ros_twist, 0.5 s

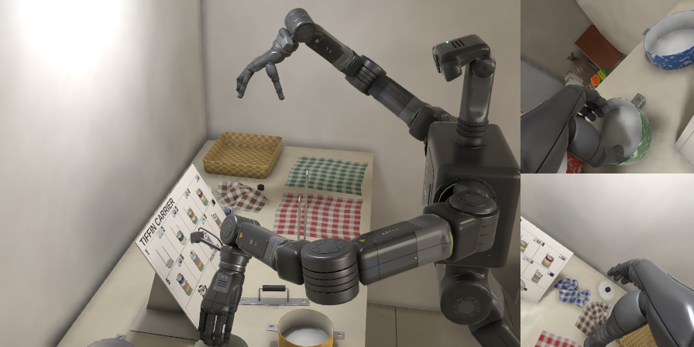R 538 -253 456, 0 0 -100, 100 0 0, 96, tips 15 -12 123, 21 106 124, 4 106 125, -13 107 122, -28 104 102. L 525 319 101, 0 0 -100, -20 -98 0, 55, tips 15 -12 124, 21 -82 125, 4 -82 125, -12 -82 122, -27 -84 109. Base. Camera 243 1237 954, 18 -88 -44, -98 -20 0

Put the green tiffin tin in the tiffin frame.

right_twist: {linear: {x: 0.000, y: -0.001, z: 0.000}, angular: {x: 0.00, y: 0.00, z: 0.00}}
right_gripper: {position: 0.096}
right_thumb: {thumb_x: 0.000, thumb_y: 0.000, thumb_z: 0.000}
right_index: {index_x: 0.000, index_y: 0.000, index_z: 0.000}
right_middle: {middle_x: 0.000, middle_y: 0.000, middle_z: 0.000}
right_ring: {ring_x: 0.000, ring_y: 0.000, ring_z: 0.000}
right_little: {little_x: 0.000, little_y: 0.000, little_z: 0.000}
left_twist: {linear: {x: -0.045, y: -0.072, z: -0.040}, angular: {x: 0.00, y: 0.00, z: -0.02}}
left_gripper: {position: 0.055}
left_thumb: {thumb_x: 0.000, thumb_y: 0.000, thumb_z: 0.000}
left_index: {index_x: 0.000, index_y: 0.000, index_z: 0.000}
left_middle: {middle_x: 0.000, middle_y: 0.000, middle_z: 0.000}
left_ring: {ring_x: 0.000, ring_y: 0.000, ring_z: 0.000}
left_little: {little_x: 0.000, little_y: 0.000, little_z: 0.000}
cmd_vel: {linear: {x: 0.000, y: 0.000}, angular: {z: 0.000}}
